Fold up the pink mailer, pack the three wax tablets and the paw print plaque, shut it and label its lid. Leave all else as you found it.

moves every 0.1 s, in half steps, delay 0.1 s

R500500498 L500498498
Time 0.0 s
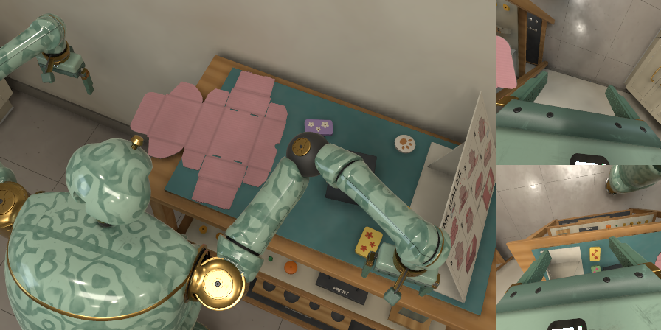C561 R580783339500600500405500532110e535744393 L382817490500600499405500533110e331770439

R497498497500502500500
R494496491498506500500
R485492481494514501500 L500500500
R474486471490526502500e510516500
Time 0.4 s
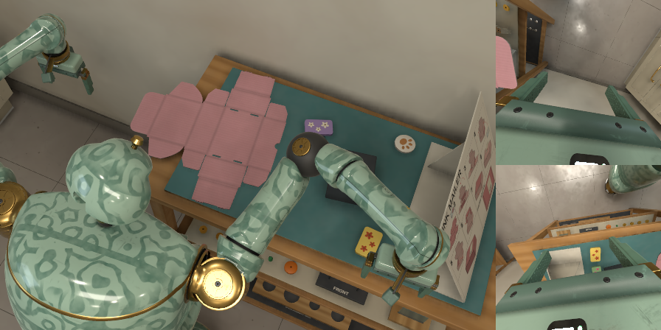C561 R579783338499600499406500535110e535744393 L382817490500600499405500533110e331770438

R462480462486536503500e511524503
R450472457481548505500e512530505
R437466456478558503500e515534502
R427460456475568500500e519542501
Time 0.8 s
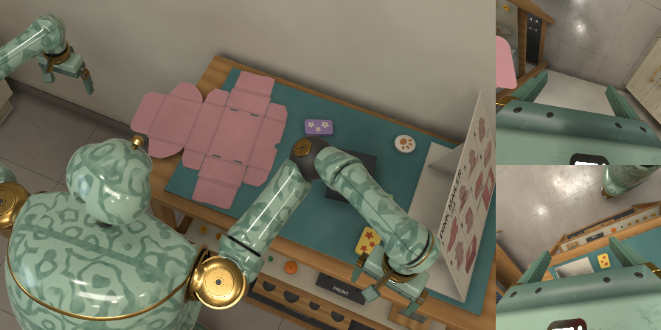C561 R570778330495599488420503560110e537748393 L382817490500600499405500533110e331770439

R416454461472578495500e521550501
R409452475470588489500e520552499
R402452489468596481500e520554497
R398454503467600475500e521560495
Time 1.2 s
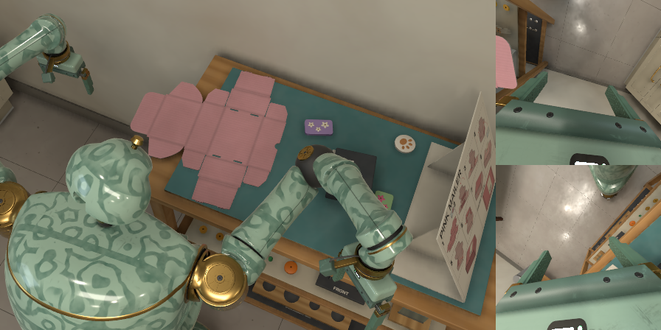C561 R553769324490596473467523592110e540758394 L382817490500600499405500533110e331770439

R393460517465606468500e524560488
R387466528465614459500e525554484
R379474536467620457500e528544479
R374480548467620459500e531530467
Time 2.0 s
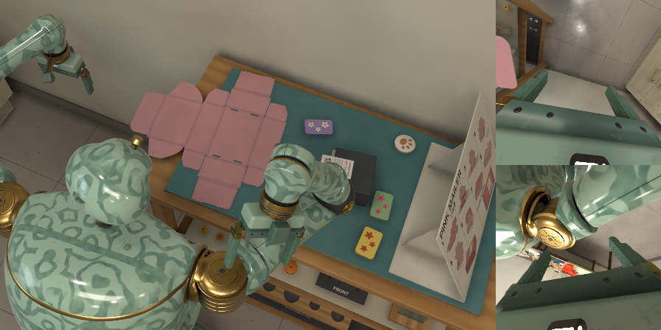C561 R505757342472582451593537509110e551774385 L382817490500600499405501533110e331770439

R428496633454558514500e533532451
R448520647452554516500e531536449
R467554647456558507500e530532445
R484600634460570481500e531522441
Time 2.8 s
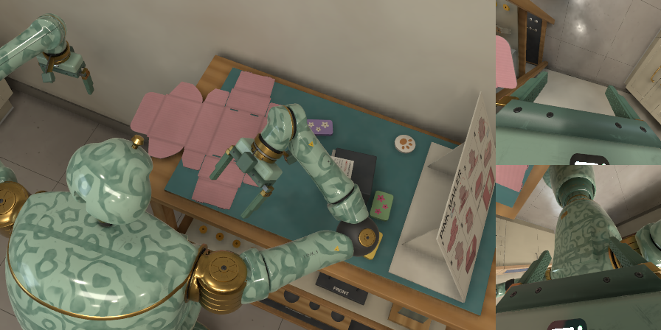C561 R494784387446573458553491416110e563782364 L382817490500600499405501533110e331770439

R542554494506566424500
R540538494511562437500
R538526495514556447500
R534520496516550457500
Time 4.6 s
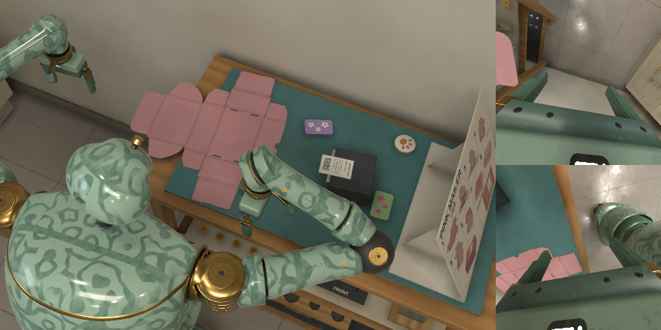C561 R510798385500600500458500409110e567771351 L384817490501600502405501530110e332771439

L546502517516490492500e510492506
L554500519518488489500e512494507
L563500521521488486500e512498507
L572496525524488482500e517496510
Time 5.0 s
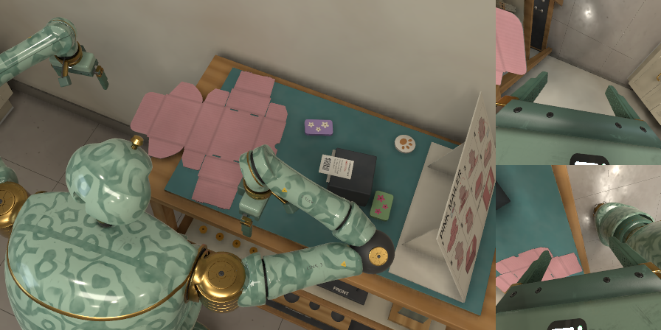C561 R510798385500600500458500409110e567771351 L393818494506599512403503523110e334770441

L581492527527490477500e517496510
L590486529529492474500e519496512
L598480529532496471500e519498512
L604470530537502466500e521494511
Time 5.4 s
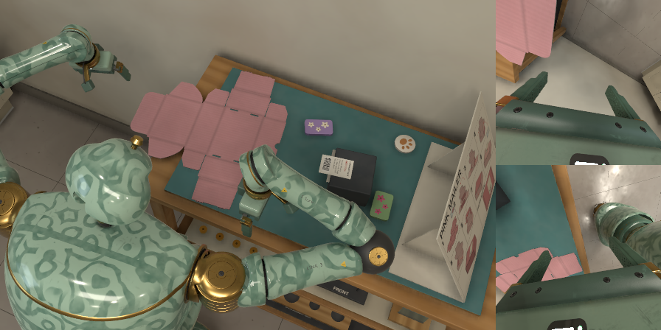C561 R510798385500600500458500409110e567771351 L410817500519593530402514517110e338769443

L606458529541510465500e516494508
L609442531547520466500e521494509
L608430529554530468500e521496509
L599418525561538472500e514500507
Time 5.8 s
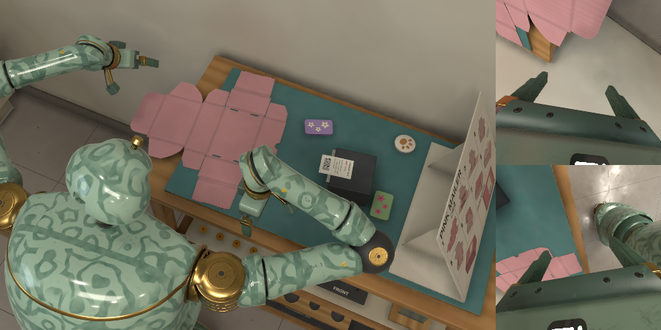C561 R510798385500600500458500409110e567771351 L432809506542575552409530529110e343767446

L589410517567542481500e512500505
L577406510574546490500e509500504
L567404498580550499500e509500504
L560410483585552503500e505506503
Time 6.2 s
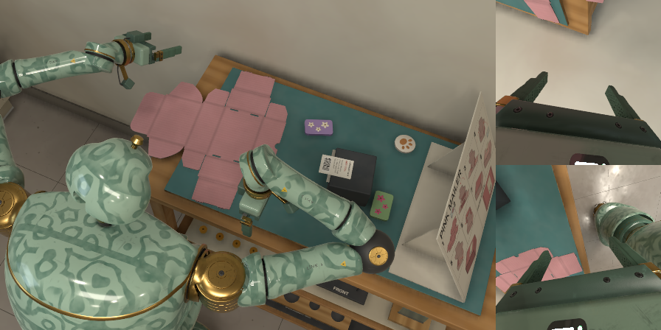C561 R510798385500600500458500409110e567771350 L451791510568540562428520566110e347766447

L556420469589552509500e505506503
L552438452590552515500e509504504
L547456439590554521500
L540478428589556525500
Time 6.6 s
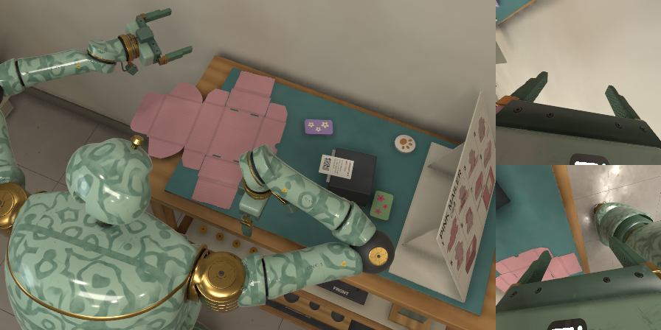C561 R510798385500600500458500409110e567771351 L463776504587510547458468585110e348766448

L532502422587556528500
L522526422584556531500e507508504
L512546425581556535500e509506504
L499566432578554538500e509502504
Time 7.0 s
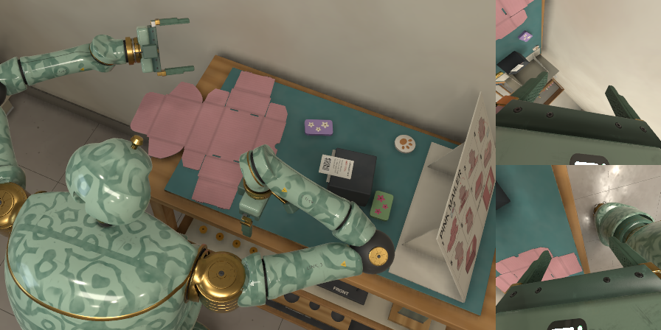C561 R510798385500600500458500409110e567771350 L470775488599509514499418557110e350766448

L485576440572554542500e511496503
L473586449565552546500e511496503
L464586462557550548500e511498503
L453586470549548549500e516492504
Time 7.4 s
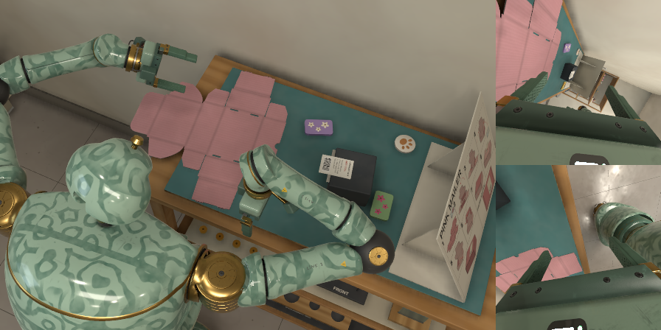C561 R510798385500600500458500409110e567771350 L467791476592536488537407502110e352766449

L446580481544546551500e516490504
L440568490537540550500e517486504
L435558498533534551500e517486504
L433544504530528552500e517482502
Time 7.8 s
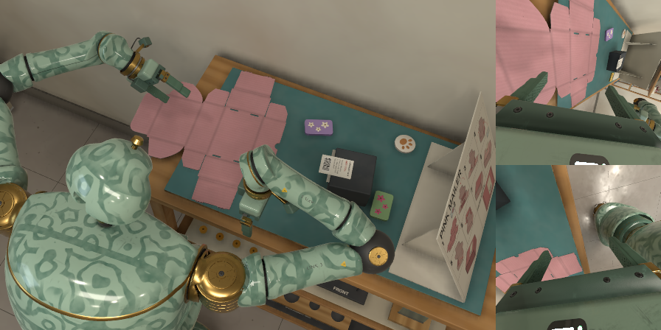C561 R510798385500600500458500409110e567771351 L457807471568570478559430459110e354765450

L436532508525522549500e517484502
L437522512522518546500e517482502
L442514515519512543500e517484502
L446506516516508539500e517484502
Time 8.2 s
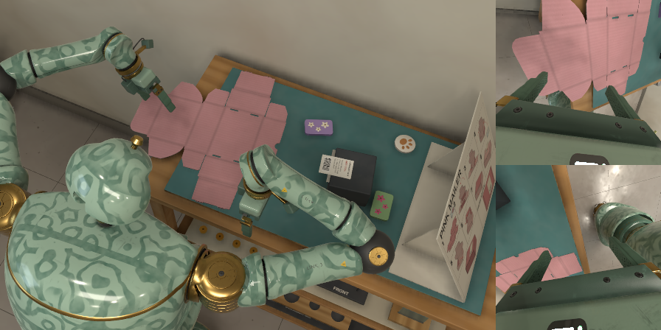C561 R510798385500600500458500409110e567771350 L443815473537592485568462437110e357762450

L454498516515506535500e517488502
L460494514514504530500e513490501
L466492513510500524500e508492500
L473492509509500520500e508490500
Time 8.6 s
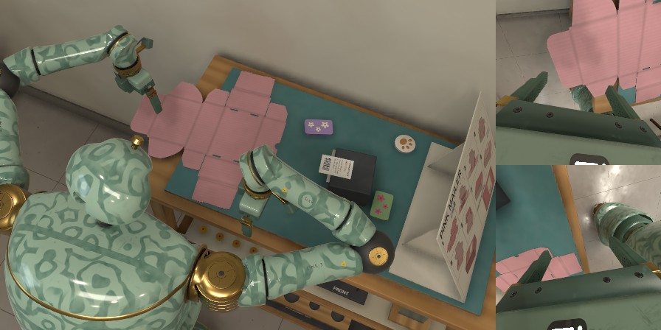C561 R510798385500600500458500409110e567771350 L433816477512599494572487431110e360760450

L481492507508500515500e506494500
L487494505505500511500
L492496502
hold
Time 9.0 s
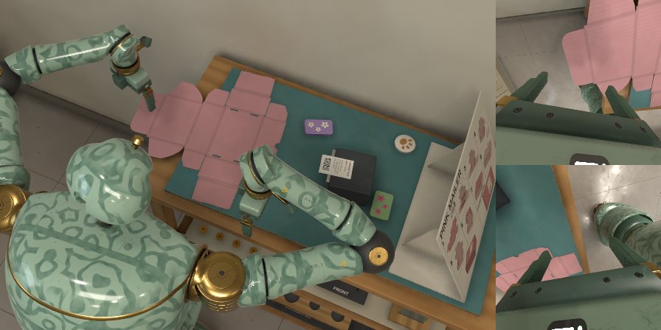C561 R510798385500600500458500409110e567771351 L429814478501600500573499431110e361758450

hold
R480510542500478500460
R457520585500454500460
R445526609500442500460
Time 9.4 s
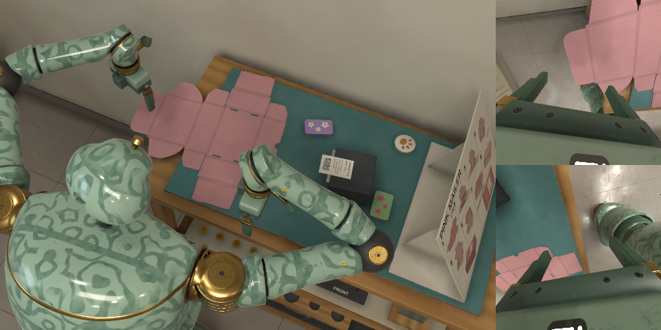C561 R509799388500600500463500407105e567771354 L429814478500600500573500431110e361758450

R445524609500442500460 L498500500
R446524606502442500460
R444524607502442501464
R445524609502442501500
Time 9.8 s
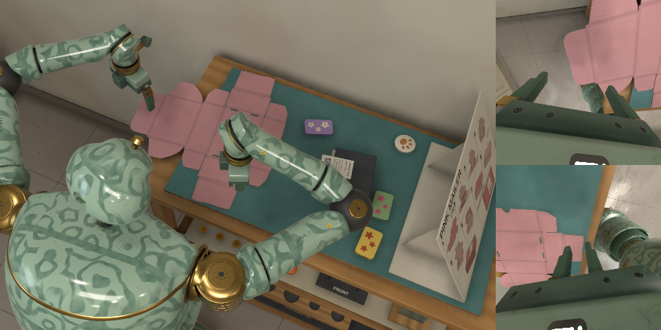C561 R498804410500600499503499400026e558771376 L429814478500600500573500431110e361758450

R447524608502442501500
R447524608504440501500
R447524608504440501500
R447524608504442501500
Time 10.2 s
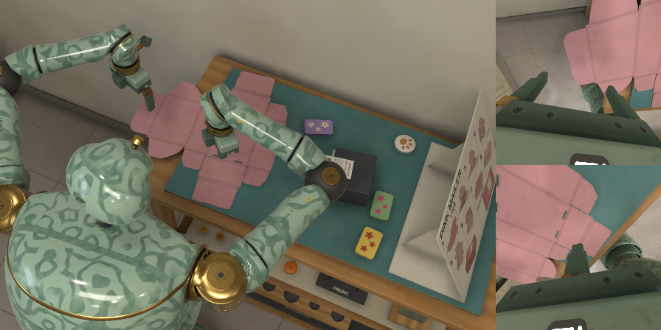C561 R487810433500600499544499410000e545769392 L429814479500600500573500431110e361758450

R449522601502446501500
R467514564502466500500
R487504524504486499500
hold
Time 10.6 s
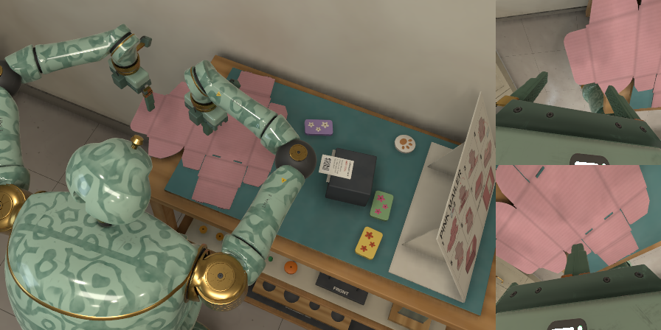C561 R477814452500600498572499430000e530767403 L428814479500600500573499431110e361758450

R500498500502500501500
hold
hold
hold
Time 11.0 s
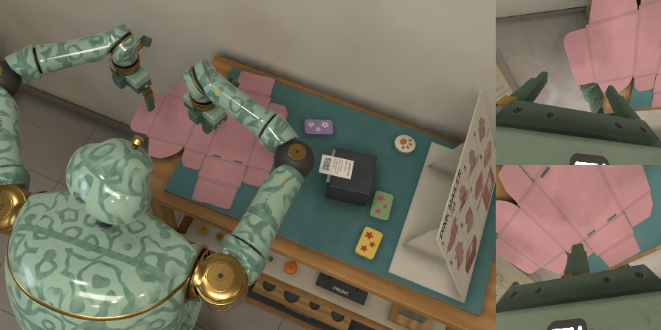C561 R477814453500600500573500431000e530768403 L429814479500600500573499431110e361758450

hold
R500498498
R499498496
hold
hold
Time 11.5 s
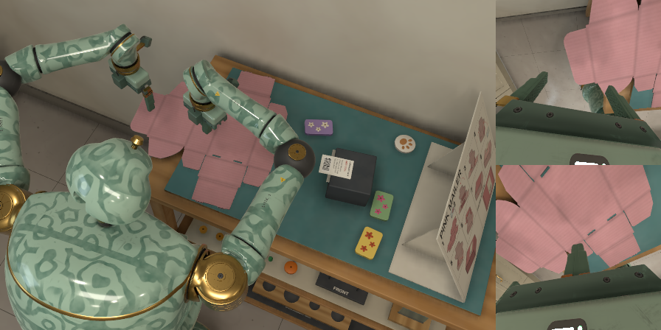C561 R477814452500600500573500431000e530768403 L429814479500600500573499431110e361758450

hold
B500501498
B501505492
B501512483
B502518473
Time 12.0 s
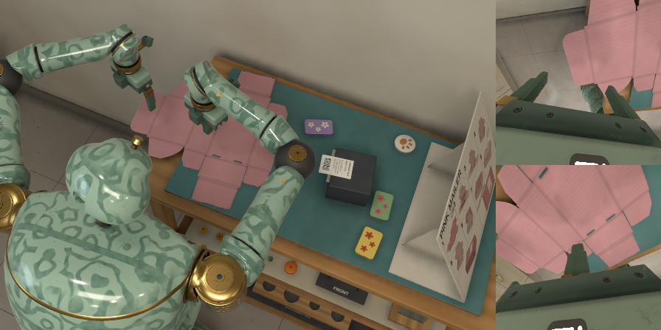C561 R478814452500600500572500430000e530768402 L430814479500600500572500430110e362758451

B503524464
B504530456
B505535447
B506540440
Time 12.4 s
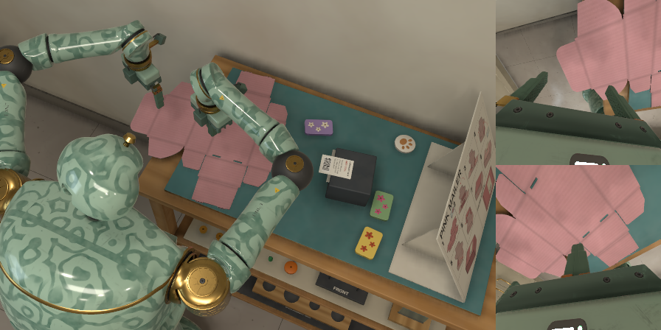C561 R482814450500600500563500423000e528768396 L437814482500600500563500423110e365758461

B506544434
R500498500 B507547428
B508551423
B509554419
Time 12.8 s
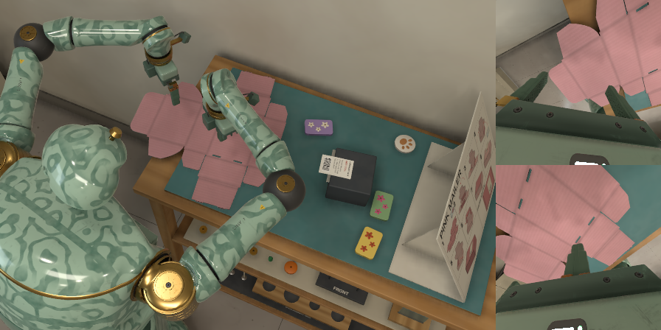C561 R488814446500600500547500412000e523768384 L451814486500600499547499412110e376758478

B509556417
B510557415
B510557414
B509556415
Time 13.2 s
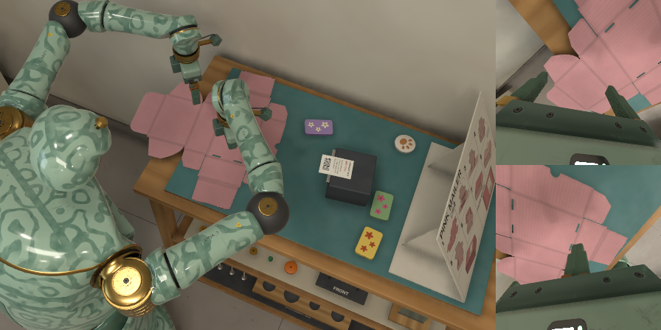C561 R495814439500600500524500403000e514768371 L468814488500600499524499403110e393758498

B509556416
L498498499502500500500 B509554418
B508551423
B507548428
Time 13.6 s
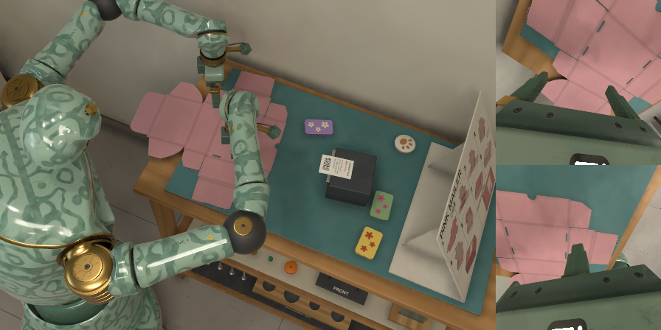C561 R500814431500600500501500400000e502768360 L485814485500600500501500400110e415758512

B507545433
B506540440
B505534448
L500498498 B504529456
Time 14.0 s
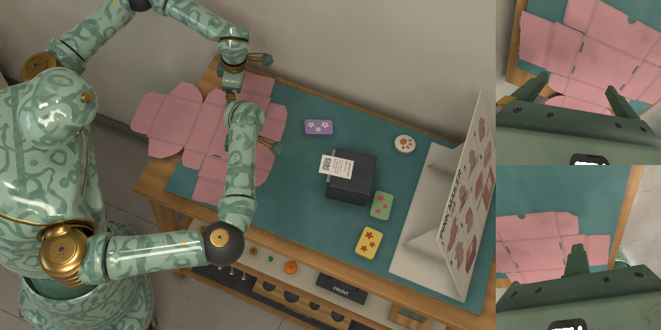C561 R502814424500600500482500402000e491768353 L498814479500600500482500402110e435758520

B503524465
B502519473
B501511483
B501505492
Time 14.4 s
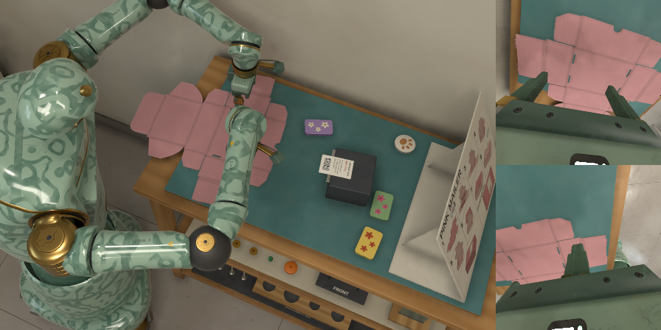C561 R503814421500600500473500404000e484768351 L503814476500600500473500404110e446758522

hold
hold
hold
hold
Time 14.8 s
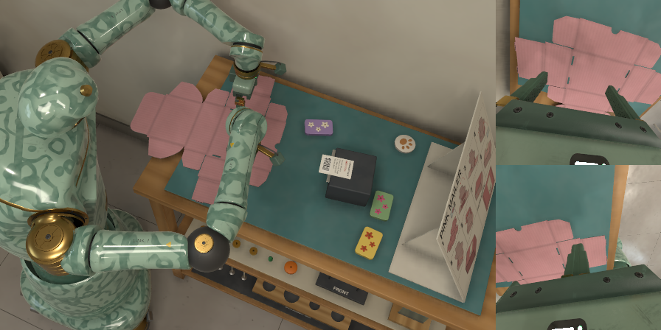C561 R503814420500600500472500404000e483768351 L504814476500600500472500404110e448758522

hold
R505538495 L493538498500500500478
R508576490500502500500 L491576496500502500500
R510598491 L493598496
R507590496 L497590497
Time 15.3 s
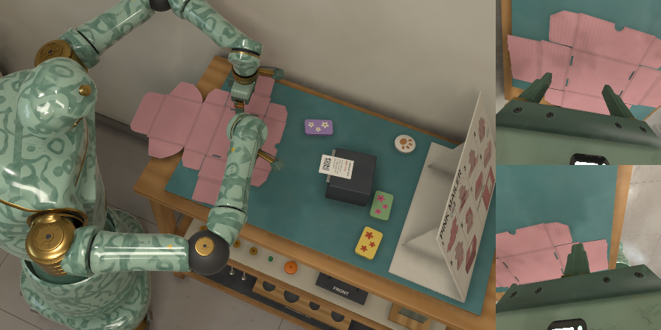C561 R504822419500600500472500404000e483772350 L503822475500600500472500404088e448762523

R502572500 L497566497
R500546502 L498538499
R500522502 L498524499
L500520500
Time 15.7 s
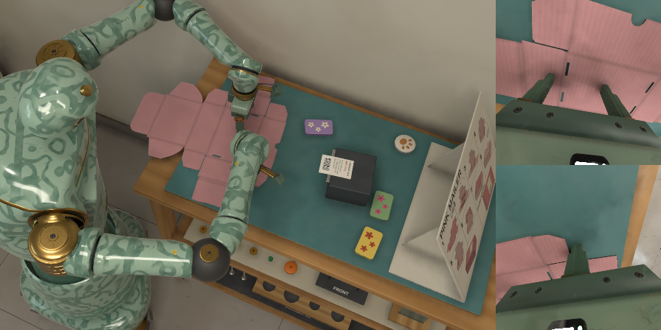C561 R505837419500600500471500404000e483781350 L503836475500600500471500404088e449770523

L500518500
hold
hold
R501506504
R502502508 L500516502
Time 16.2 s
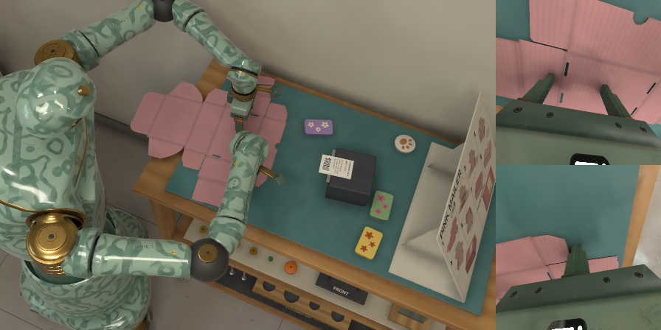C561 R505837419500600500471500404000e483781350 L502837474500600500471500404088e449770523

R503502514
R504502517
R503502514
hold
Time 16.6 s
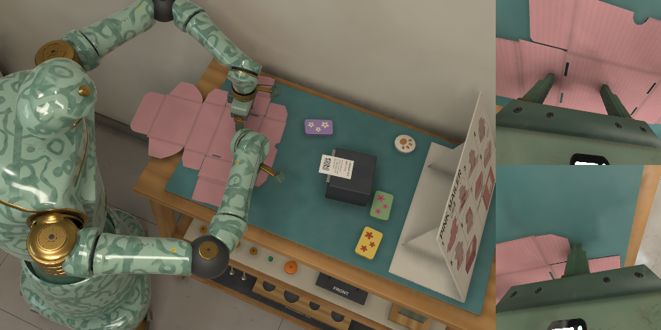C561 R506837421500600500471500404000e483781352 L502837474500600500471500404088e449770523

R503498505
R503494505
R504490507
R504486507
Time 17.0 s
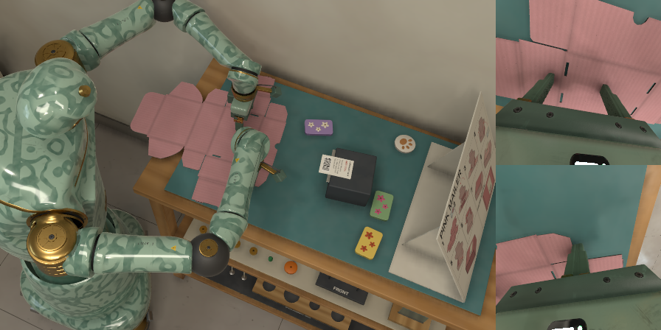C561 R506836421500600499471499404000e483781353 L502837474500600500471500404088e449770523

R504482509
R505480511
R505478513
R506478517
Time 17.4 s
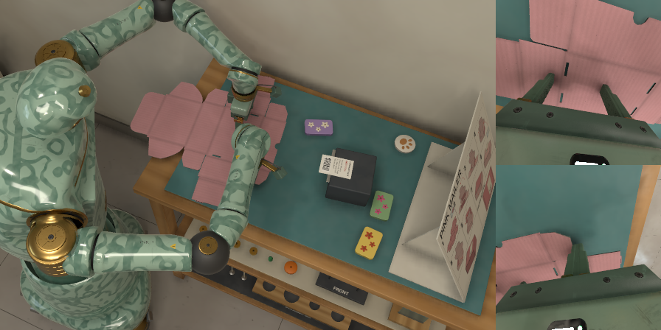C561 R506833422499600499471499404000e483779354 L502837474500600500471500404088e449770523

R507478521
R508478525
R509478529
R510482532
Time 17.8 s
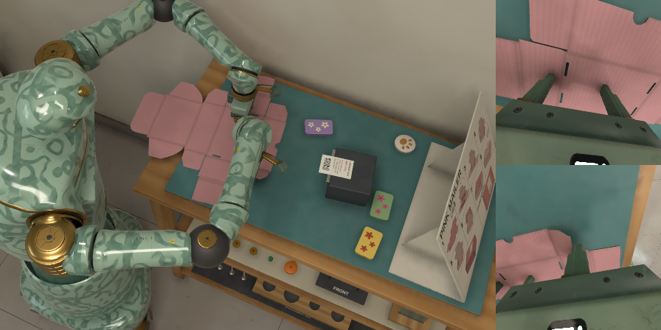C561 R507828424499600499471499404000e483775356 L502837474500600500471500404088e449770523

R511492534
R511502536
R515504544
R517502553
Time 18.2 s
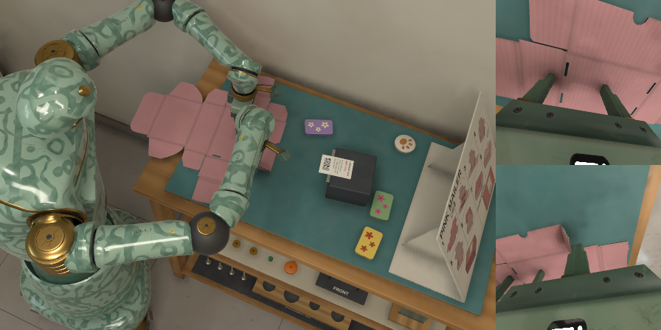C561 R508826430500600499471499404000e483774363 L502837474500600500471500404088e449770523

R518514557 L500516502
R517528551
R514540538
R508542525
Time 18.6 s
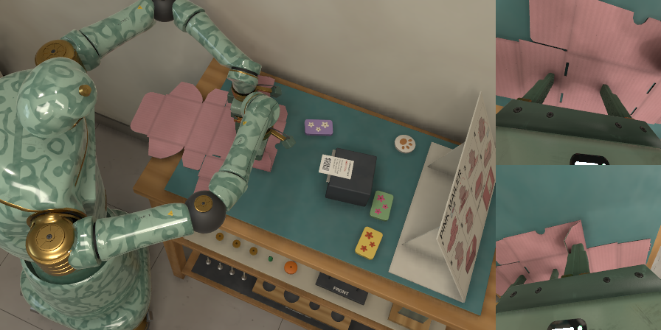C561 R512828441499600500471499404000e480775376 L502837474500600500471500404088e449770523

R505532513
R503520505
hold
hold
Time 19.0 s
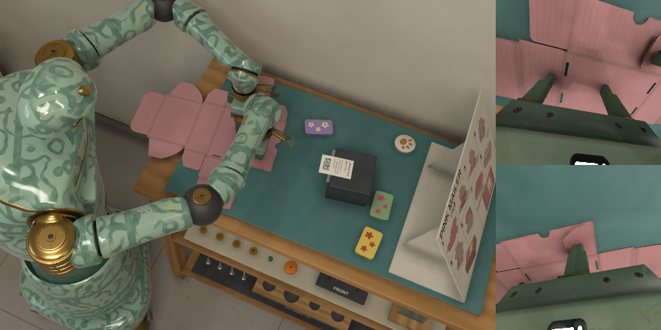C561 R513835444500600500471500404000e479778380 L502837474500600500471500404088e449770523

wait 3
R502500500
R501474498
R498444490
R491426471
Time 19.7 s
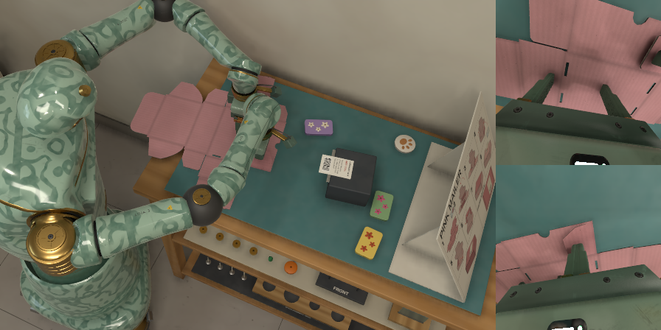C561 R513833444500600500471500404000e479777380 L502837474500600500471500404088e449770523

R482432451
R455458437e517486413
R428486434
R410502438
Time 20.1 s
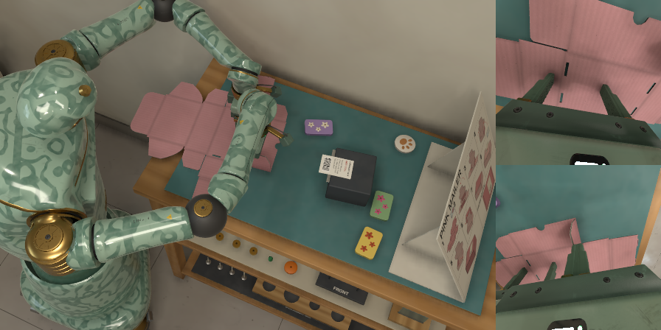C561 R508820436501600500471500404000e482770368 L502837474500600500471500404088e449770523

R403510452
R398516478
R394524504
R391526519
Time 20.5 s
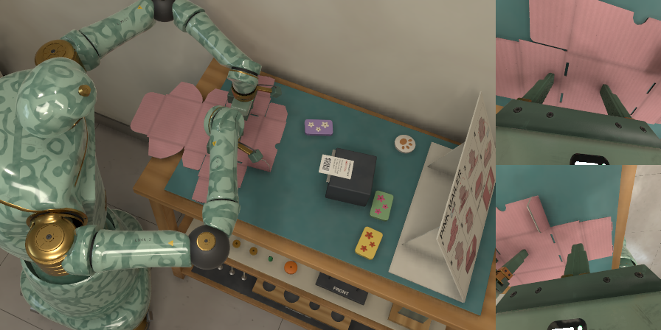C561 R489821426501600501471501404000e483774354 L502837474500600500471500404088e449770523

R396530520
R410546518
R432560515
R464554511
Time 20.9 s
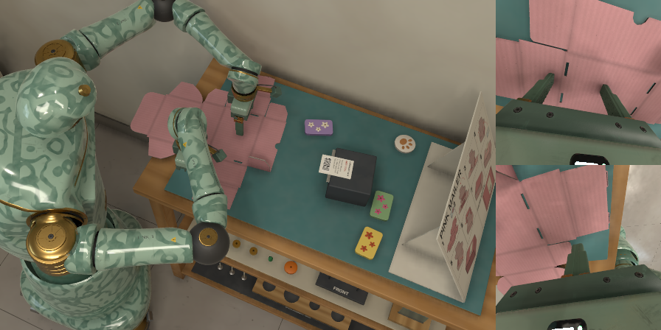C561 R468828430501600500471500404000e483780359 L502837474500600500471500404088e449770523

R487540507
R501522504
hold
hold
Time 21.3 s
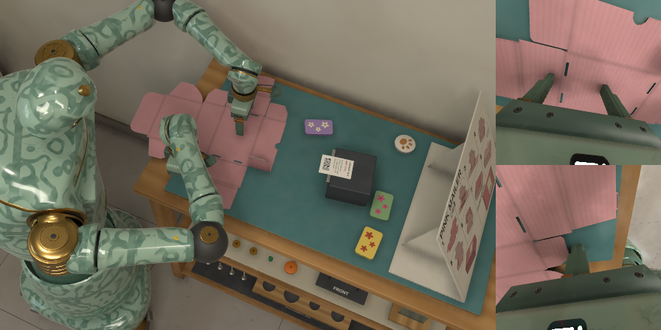C561 R463836432500600500471500404000e482786362 L502837474500600500471500404088e449770523

R503502503
R504502507
R505502513
R506502517
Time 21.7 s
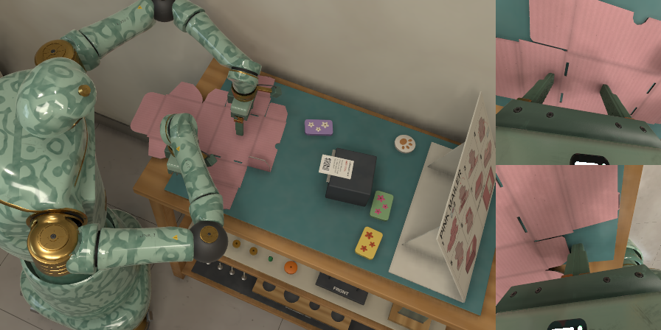C561 R463836432500600500471500404000e482786362 L502837474500600500471500404088e449770523

hold
R502502508
R501498504
R503494505
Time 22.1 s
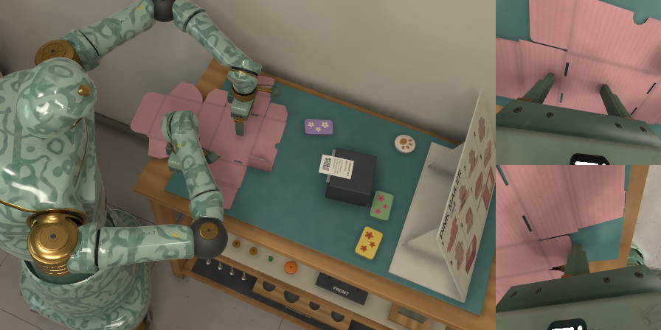C561 R464836434500600500471500404000e482786364 L502837474500600500471500404088e449770523

R503490505
R504488507
R504484507
R504482509
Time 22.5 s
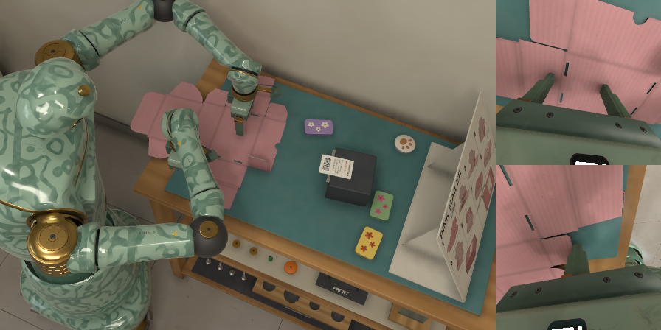C561 R464835434500600499471499404000e482785365 L502837474500600500471500404088e449770523

R505480513
R506480517
R507478521
R508478525
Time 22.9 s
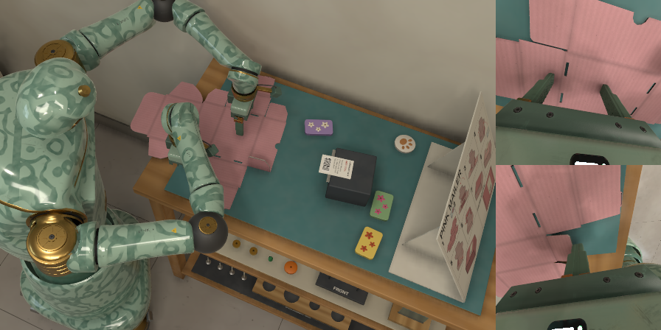C561 R464830436500600499471499404000e482782366 L502837474500600500471500404088e449770523

R511480528e499494519
R512484530
R512492532
R513500536
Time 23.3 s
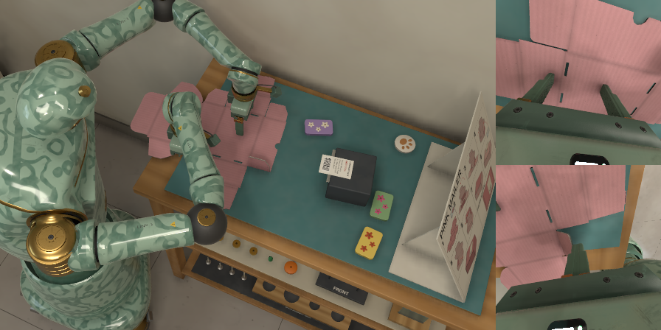C561 R465825440499600499471499404000e482779370 L503837474500600500471500404088e449770523

R516506546
R517504553
R518516555
R517528549
